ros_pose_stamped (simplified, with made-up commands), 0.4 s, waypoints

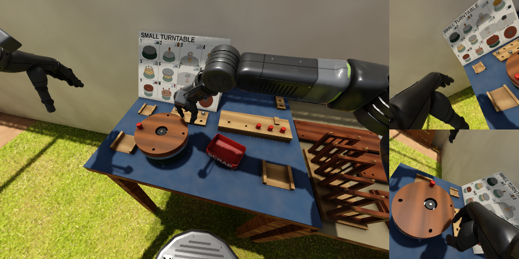R 500 76 124, 0 -1 -100, 61 79 -1, 19, tips 15 23 124, 15 70 126, 6 44 74, -10 40 66, -21 39 60. L 464 418 221, 0 0 -100, -100 0 0, 96, tips 15 12 123, 21 -106 124, 4 -106 125, -13 -107 122, -28 -104 102. Base. Head 6 40. Camera 156 11 464, 65 7 -76, 10 -100 -1
right_pose: {position: {x: 0.5001, y: 0.0756, z: 0.1237}, orientation: {x: 0.323, y: 0.946, z: -0.004, w: 0.001}}
right_gripper: {position: 0.0189}
right_thumb: {thumb_x: 0.0147, thumb_y: 0.0231, thumb_z: 0.1243}
right_index: {index_x: 0.0148, index_y: 0.0704, index_z: 0.1258}
right_middle: {middle_x: 0.0063, middle_y: 0.0436, middle_z: 0.0740}
right_ring: {ring_x: -0.0098, ring_y: 0.0400, ring_z: 0.0661}
right_little: {little_x: -0.0210, little_y: 0.0392, little_z: 0.0595}
left_pose: {position: {x: 0.4636, y: 0.4184, z: 0.2215}, orientation: {x: 0.707, y: -0.707, z: -0.001, w: 0.002}}
left_gripper: {position: 0.0960}
left_thumb: {thumb_x: 0.0150, thumb_y: 0.0120, thumb_z: 0.1231}
left_index: {index_x: 0.0211, index_y: -0.1057, index_z: 0.1242}
left_middle: {middle_x: 0.0040, middle_y: -0.1062, middle_z: 0.1253}
left_ring: {ring_x: -0.0126, ring_y: -0.1069, ring_z: 0.1215}
left_little: {little_x: -0.0282, little_y: -0.1044, little_z: 0.1022}
base: {forward: 0.0000, left: 0.0000, turn_left: 0.000}
head: {pan: 0.099, tilt: 0.702}

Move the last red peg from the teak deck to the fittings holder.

right_pose: {position: {x: 0.4737, y: 0.1976, z: 0.1464}, orientation: {x: 0.305, y: 0.952, z: 0.000, w: 0.001}}
right_thumb: {thumb_x: 0.0147, thumb_y: 0.0232, thumb_z: 0.1243}
right_index: {index_x: 0.0147, index_y: 0.0701, index_z: 0.1257}
right_middle: {middle_x: 0.0061, middle_y: 0.0441, middle_z: 0.0734}
right_ring: {ring_x: -0.0099, ring_y: 0.0399, ring_z: 0.0661}
right_little: {little_x: -0.0216, little_y: 0.0393, little_z: 0.0590}
left_pose: {position: {x: 0.4635, y: 0.4184, z: 0.2215}, orientation: {x: 0.707, y: -0.707, z: 0.000, w: 0.002}}
base: {forward: 0.0000, left: 0.0001, turn_left: 0.000}
